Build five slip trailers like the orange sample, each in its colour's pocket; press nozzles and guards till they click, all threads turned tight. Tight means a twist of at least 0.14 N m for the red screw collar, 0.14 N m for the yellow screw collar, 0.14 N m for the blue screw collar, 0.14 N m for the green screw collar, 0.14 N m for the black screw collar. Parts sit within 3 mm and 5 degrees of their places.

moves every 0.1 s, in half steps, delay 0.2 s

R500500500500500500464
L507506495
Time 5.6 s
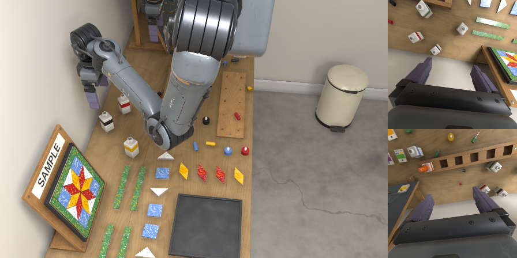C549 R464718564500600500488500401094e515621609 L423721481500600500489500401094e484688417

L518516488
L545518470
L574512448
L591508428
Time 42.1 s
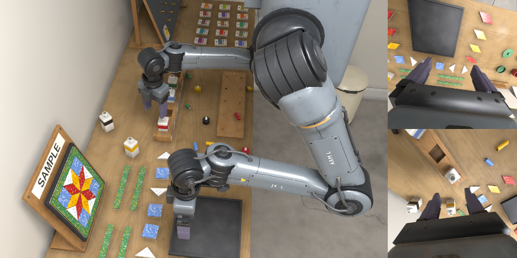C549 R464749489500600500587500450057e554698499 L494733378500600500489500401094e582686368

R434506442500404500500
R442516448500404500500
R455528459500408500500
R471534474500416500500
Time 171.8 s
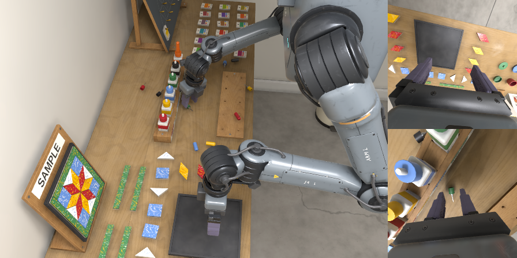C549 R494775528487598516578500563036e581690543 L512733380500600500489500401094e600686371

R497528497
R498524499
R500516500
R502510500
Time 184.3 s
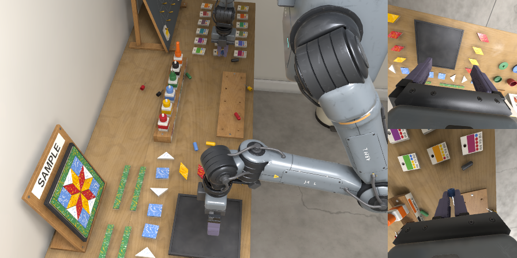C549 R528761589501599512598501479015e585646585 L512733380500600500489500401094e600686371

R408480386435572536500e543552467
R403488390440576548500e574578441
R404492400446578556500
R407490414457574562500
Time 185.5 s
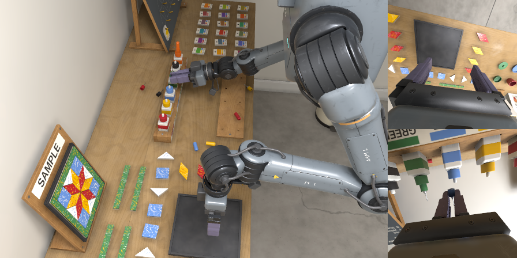C549 R476750535404525509491500400015e608690522 L512733380500600500489500401094e600686370

hold
hold
hold
hold
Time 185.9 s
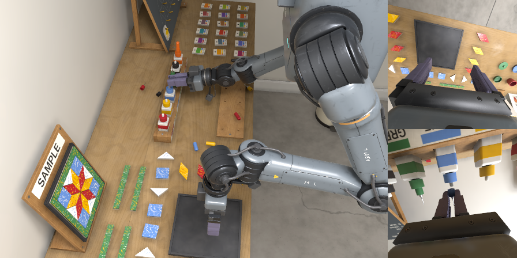C549 R475751534403522511489500401015e604692517 L512733380500600500489500401094e600686371

R500500498
R501500498
hold
hold
hold
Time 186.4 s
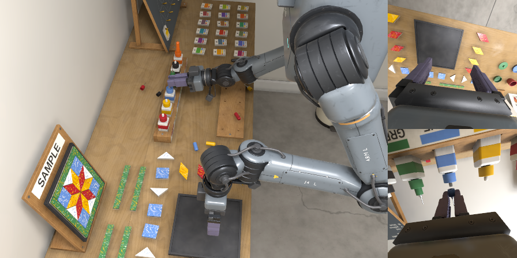C549 R475751533403522511489500401015e605692517 L512733380500600500489500401094e600686371

R498504499
R498506499499500502500
R498508499
R500510500
R500510500
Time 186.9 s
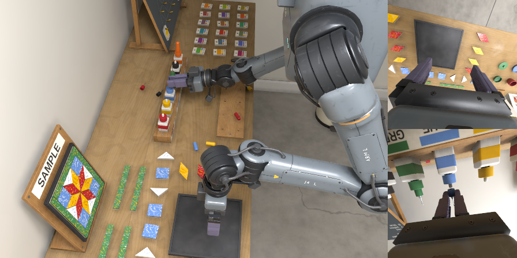C549 R475752533403521511489500401015e604692517 L512733380500600500489500401094e600686371

R500510500
hold
hold
R502514500
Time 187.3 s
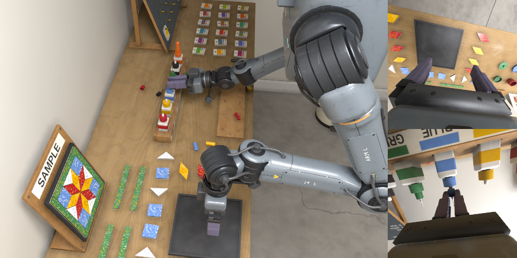C549 R474753533403520511489499401015e603692516 L512733380500600500489500401094e600686371

R502520500501500496500
R504522499501500494500
R506528499498500490500
R508532498
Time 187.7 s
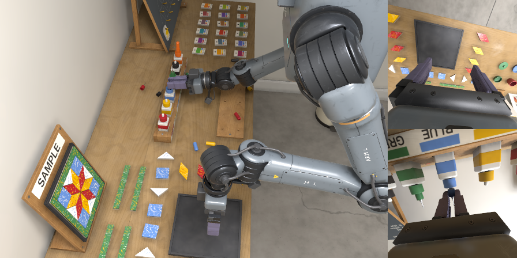C549 R474754533402519511489500401015e602693516 L512733380500600500489500401094e600686371

R508534498499500488500
R506530499
R508532498
hold
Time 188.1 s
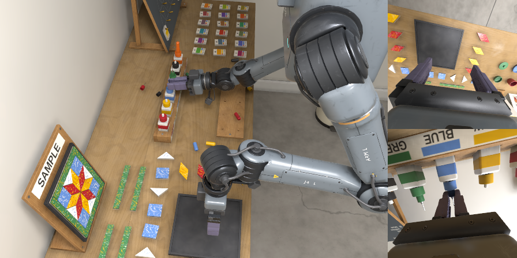C549 R474755533403521511489500401015e602693516 L512733380500600500489500401094e600686371

R510530498
R506522499500502490500
R504512499499502494500
R504504499499500496500
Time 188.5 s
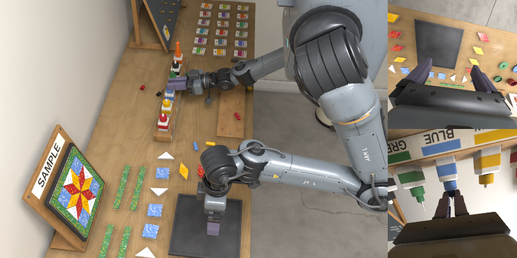C549 R474755533403520511489500401015e602693517 L512734380500600500489500401094e600686371

R502498500500500498500
R500496500
hold
R500498500
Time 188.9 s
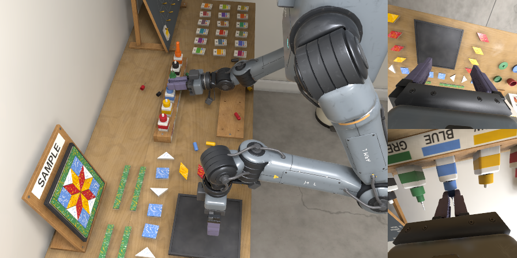C549 R474755533403521511489500401015e602693516 L512733380500600500489500401094e600686370

hold
hold
R500502500500500500518
R500504500
R500504500
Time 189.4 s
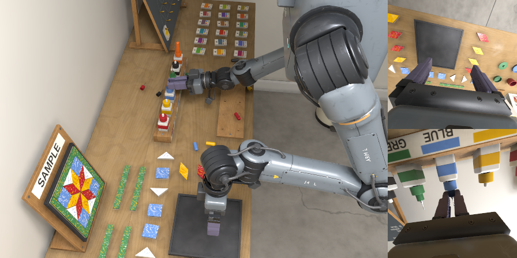C549 R474754533403521511489500401015e603693516 L512733380500600500489500401094e600686371

R502500500
R518494498499500496500
R533490492499500488500
R534498471498500466500
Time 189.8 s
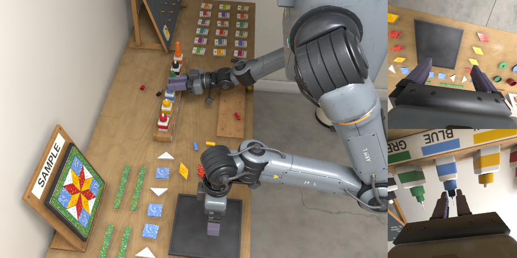C549 R475755533403521511489500401029e602693516 L512733380500600500489500401094e600686371

R531506443494500444500
R533510409492498432500
R538514386493492430500
R541514373497472429500
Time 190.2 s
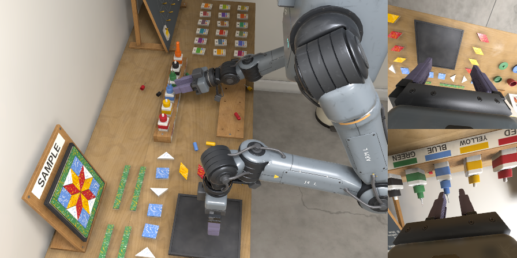C549 R482754526411545510489500401033e611689514 L512733380500600500489500401094e600686371

R542512368501450430500
R543510380511428434500
R540508394518414440500
R535508415525406449500
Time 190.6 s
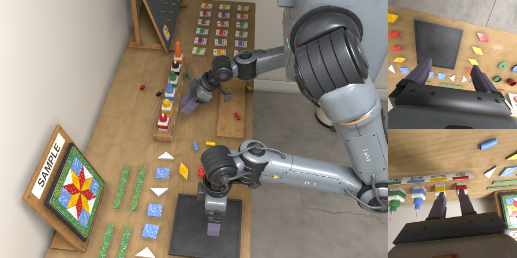C549 R491757499447584495510500400033e608691510 L512733380500600500489500401094e600686370

R529510435529402458500
R522514454533398467500
R512518474537396476500
R504526493535396485500
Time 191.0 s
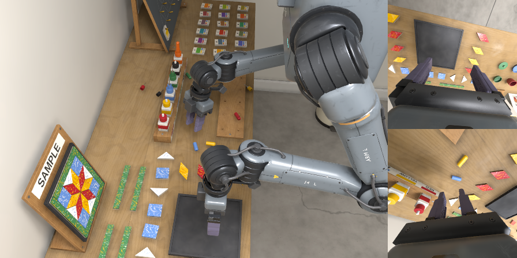C549 R499758479490599491572501430033e590697510 L512733380500600500489500401094e600686370

R499536504531402492500
R497552505520422497500
R497562505510444500500
R499552502502470501500
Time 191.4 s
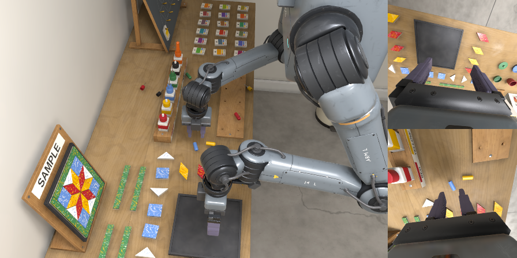C549 R501764476499599516600501502033e571698519 L512733380500600500489500401094e600686370

R500534502
R502518500
hold
hold
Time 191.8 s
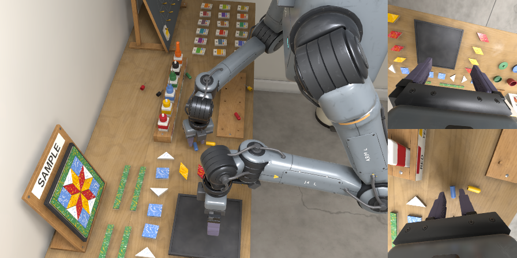C549 R500775477493598520596501529033e561696527 L512733380500600500489500401094e600686371

hold
R500512498500506498500
R498524499500510498500
R498524499500508500500
R498520500
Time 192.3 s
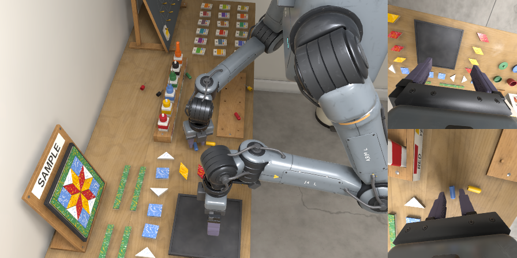C549 R501777477495598520596500527033e561696527 L512733380500600500489500401094e600686371

R500516500
R500510500
R500506500
R500502500
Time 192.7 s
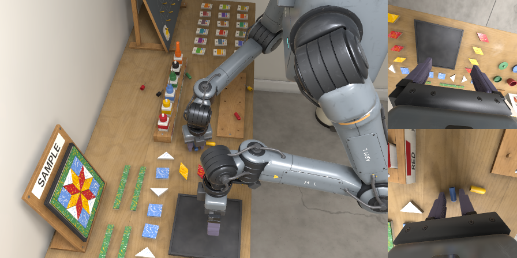C549 R500781477495598520597500523033e558695526 L512733380500600500489500401094e600686371

hold
hold
R500500500500502500467
hold
R500500500
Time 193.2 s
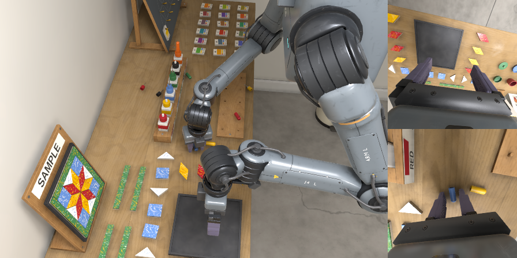C549 R500782477495598520597500523033e558695526 L512733380500600500489500401094e600686371

hold
hold
hold
hold
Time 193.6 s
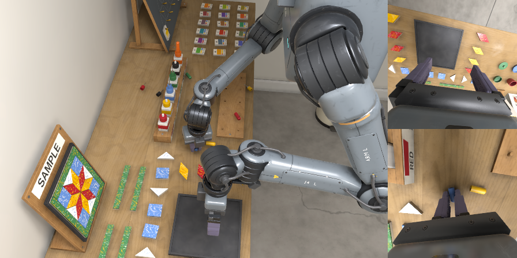C549 R500782477495598520597500523013e558695526 L512733380500600500489500401094e600686371

hold
R500490500
R500470500
R500442502500504500500
R499412504500510500500
R495398514496532499500
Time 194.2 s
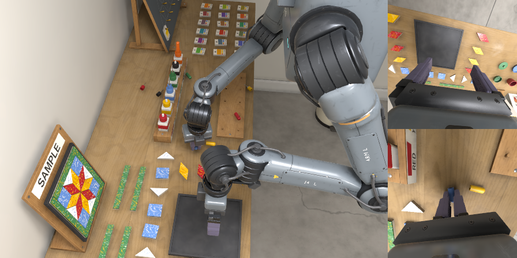C549 R500779477495598520597500523013e560696526 L512733380500600500489500401094e600686371

R492400525487562499500
R491416537478584503500
R488438542471594507500
R482458544468596514500
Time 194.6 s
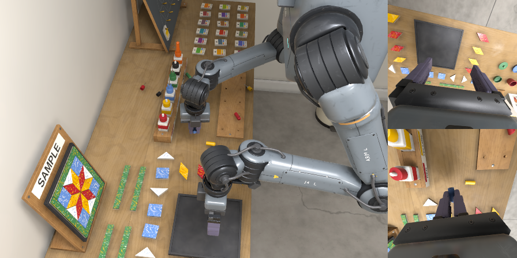C549 R499758480500599515600500496013e575698515 L512733380500600500489500401094e600686371

R478472545468594522500
R473480550471592532500
R470488555473592542500
R464492564477588551500e575474488
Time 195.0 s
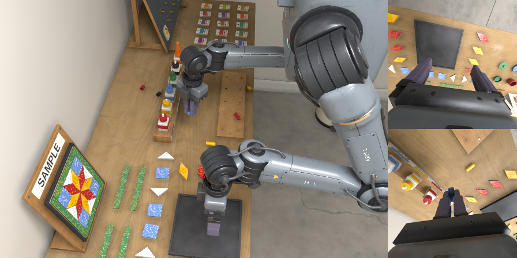C549 R495747489492599492573500431013e588696498 L512733380500600500489500401094e600686371

R460492574483582558500e574470492
R460490582491570564500
R462488588501550570500
R464488587505530573500
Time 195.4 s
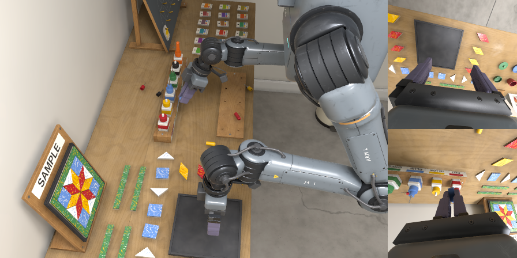C549 R488745503451587493514500401013e603691493 L512733380500600500489500401094e600686371

R465488583505512573500
R469488574506502566500
R474490562506500556500
R482498545505500538500
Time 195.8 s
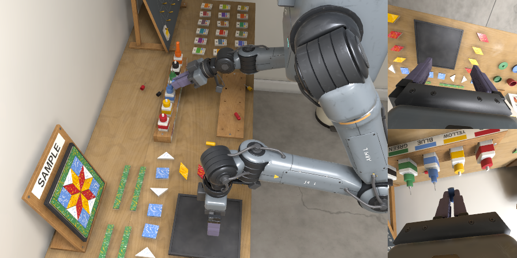C549 R479743522414550510488500401013e610688496 L512733380500600500489500401094e600686371

R490508527503500520500
R497510513500500508500
R499506502
hold
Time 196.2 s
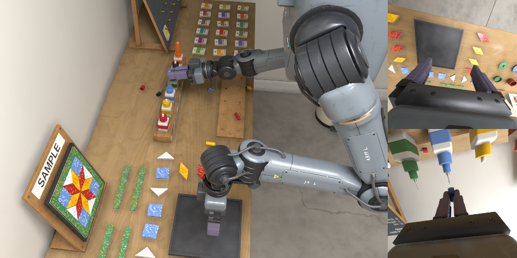C549 R475742533403522511488500401013e606691503 L512733380500600500489500401094e600686371

hold
hold
R500506498
R497510497
R497518497502500501500
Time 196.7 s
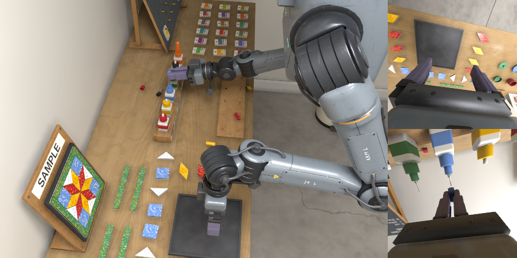C549 R475743533403521511488500401013e606691503 L512733380500600500489500401094e600686371

R500524498
R500524500500500500500
R500522502
R500520500
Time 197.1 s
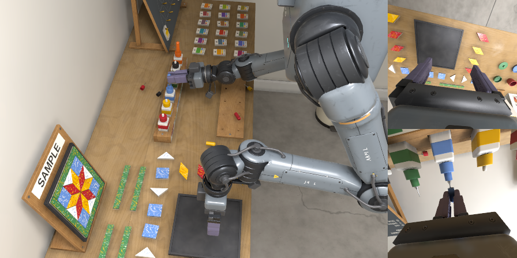C549 R475747533403520511488501401013e604692504 L512733380500600500489500401094e600686371

R502516500500500498500
R502516500499500496500
R506522499498500492500
R506524499
